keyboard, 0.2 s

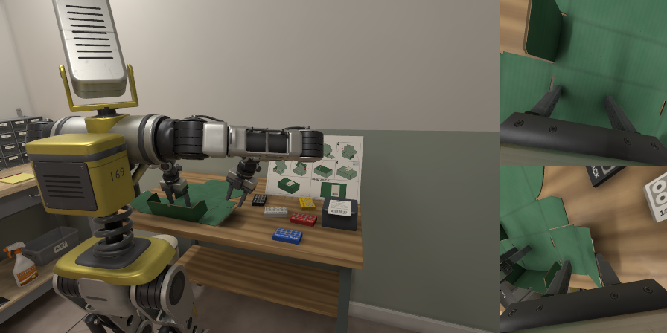R -83 443 967, -37 92 16, 84 40 -36, 46. L -340 503 1097, 8 98 20, 92 0 -39, 79. Base. Camera 519, -1 30 95, 100 5 0

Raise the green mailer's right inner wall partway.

R> a21 r10 w9 x1
